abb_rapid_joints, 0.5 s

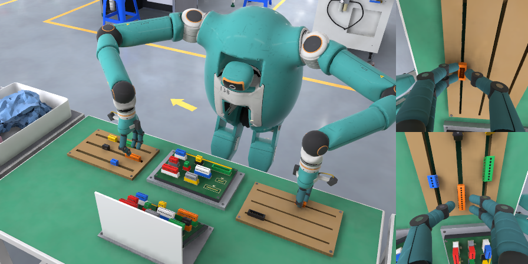R joints 81 67 -77 99 89 -78 -130, 474 -259 60, -5 0 -100, -100 0 5, 26, tips 0 -22 145, 12 21 146, -12 21 147. L joints 58 77 -57 107 -98 80 42, 419 339 31, -4 0 -100, 100 -2 -4, 10, tips 0 14 145, 12 -13 146, -12 -13 146. Torso joints 467. Base. Camera 1302 400 880, -73 -35 -58, -44 90 2
T_ROB_R: MoveAbsJ [81.5,66.6,-76.6,98.6,89.4,-78.3,-130.2], vmax, fine, tool0;
T_ROB_R: g_MoveTo 25.5;
T_ROB_R: Set_thumb [0.0,-21.7,144.9];
T_ROB_R: Set_index [11.5,21.1,146.2];
T_ROB_R: Set_middle [-11.5,20.7,146.7];
T_ROB_L: MoveAbsJ [58.0,76.7,-56.9,107.0,-97.7,80.1,42.2], vmax, fine, tool0;
T_ROB_L: g_MoveTo 9.6;
T_ROB_L: Set_thumb [0.0,13.6,144.9];
T_ROB_L: Set_index [11.5,-12.9,146.3];
T_ROB_L: Set_middle [-11.5,-13.2,146.3];
Set_torso [466.6];
Set_base [0.0,0.0,0.0];

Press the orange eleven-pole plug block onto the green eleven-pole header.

T_ROB_R: MoveAbsJ [80.8,66.2,-76.8,98.2,88.9,-77.7,-130.4], vmax, fine, tool0;
T_ROB_R: Set_thumb [0.0,-21.8,144.9];
T_ROB_R: Set_index [11.5,21.3,146.1];
T_ROB_R: Set_middle [-11.5,20.6,146.8];
T_ROB_L: MoveAbsJ [60.8,79.1,-54.6,109.2,-93.9,83.9,42.8], vmax, fine, tool0;
T_ROB_L: g_MoveTo 0.0;
T_ROB_L: Set_thumb [0.0,-2.1,138.1];
T_ROB_L: Set_index [11.5,-1.1,141.5];
T_ROB_L: Set_middle [-11.5,-1.6,141.4];
